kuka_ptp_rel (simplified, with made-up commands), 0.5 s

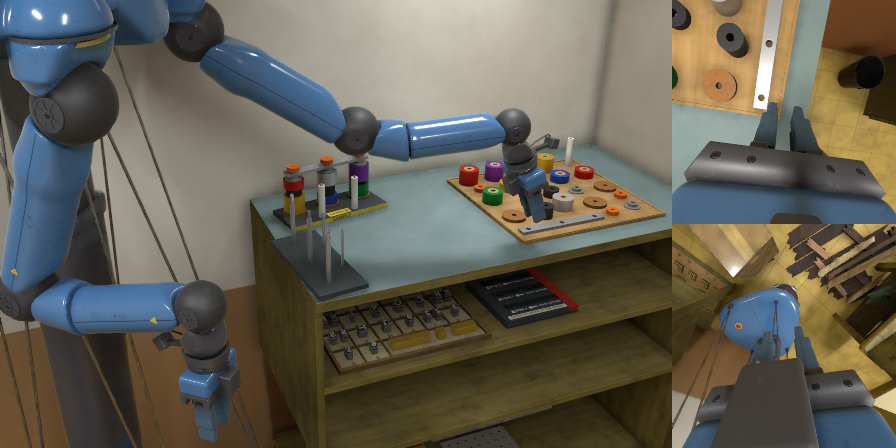R joints 9 -31 135 0 -104 0, 240 -239 -14, 0 0 -100, -15 -99 0, 30. L joints 16 49 46 -6 -76 -164, 742 433 78, 30 19 -93, 53 -85 0, 22. Torso joints 695. Base. Camera 623 -1094 808, -19 87 -46, 98 20 -1

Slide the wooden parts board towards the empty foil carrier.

L: PTP_REL {A1 -0.14, A2 0.15, A3 -4.45, A4 -0.17, A5 4.27, A6 0.59}
